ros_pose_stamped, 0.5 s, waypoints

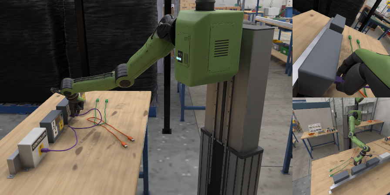R 414 -630 48, 13 -9 -99, -64 -77 -1, 8, tips 12 34 124, 24 58 126, 6 58 125, -10 40 64. Base. Camera 622 785 645, -39 -85 -35, -91 42 -2
pose: {position: {x: 0.4137, y: -0.6304, z: 0.0484}, orientation: {x: 0.937, y: -0.342, z: 0.075, w: 0.021}}
gripper: {position: 0.0085}
thumb: {thumb_x: 0.0124, thumb_y: 0.0344, thumb_z: 0.1239}
index: {index_x: 0.0238, index_y: 0.0580, index_z: 0.1258}
middle: {middle_x: 0.0060, middle_y: 0.0578, middle_z: 0.1253}
ring: {ring_x: -0.0101, ring_y: 0.0400, ring_z: 0.0639}
base: {forward: 0.0000, left: 0.0000, turn_left: 0.000}

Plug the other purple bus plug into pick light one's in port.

pose: {position: {x: 0.4325, y: -0.6341, z: 0.0535}, orientation: {x: 0.936, y: -0.337, z: 0.101, w: 0.008}}
gripper: {position: 0.0000}
thumb: {thumb_x: 0.0180, thumb_y: 0.0619, thumb_z: 0.1117}
index: {index_x: 0.0208, index_y: 0.0418, index_z: 0.1189}
middle: {middle_x: 0.0050, middle_y: 0.0438, middle_z: 0.1182}
ring: {ring_x: -0.0100, ring_y: 0.0400, ring_z: 0.0593}
base: {forward: -0.0003, left: 0.0000, turn_left: -0.001}
